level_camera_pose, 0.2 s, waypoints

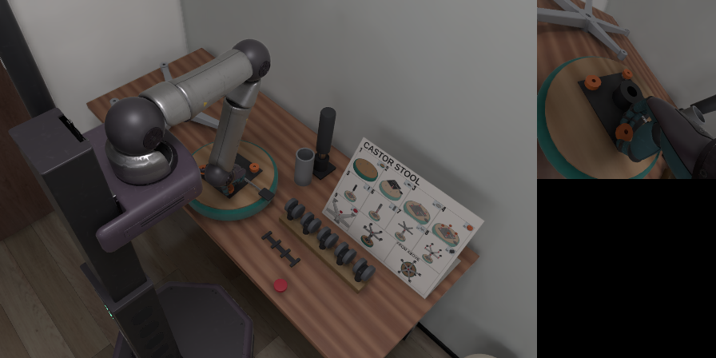R -124 1221 966, -1 100 0, 26 0 97, 23, tips 14 26 124, 23 64 125, 6 65 125, -10 43 56, -22 41 51. Base. Camera 1307, 1 77 64, 100 -1 0
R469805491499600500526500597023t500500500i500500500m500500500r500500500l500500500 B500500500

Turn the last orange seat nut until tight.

R469805491500600500561500580009t504530489i499488496m500486495l501499501
